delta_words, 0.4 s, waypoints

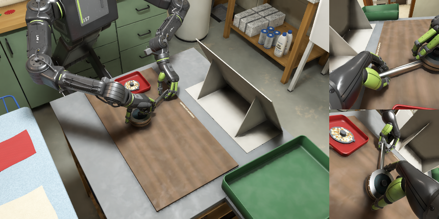R -106 952 855, -1 100 -1, 79 1 62, 96, tips 16 -13 123, 24 105 124, 6 107 125, -10 40 66, -22 39 59. L -9 973 993, -29 86 -41, -82 0 57, 18, tips 15 -31 124, 23 -64 125, 6 -65 125, -10 -43 56, -22 -42 51. Base. Camera 1001, 0 73 68, 100 0 0

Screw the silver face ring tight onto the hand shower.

R down 1 ccw 31t500500500i500500500m500501500r500500500l500500499 L down 2 away 1 tipaway 0 close 14t501484495i499510497m500506498r500500500l500500500 B500500500
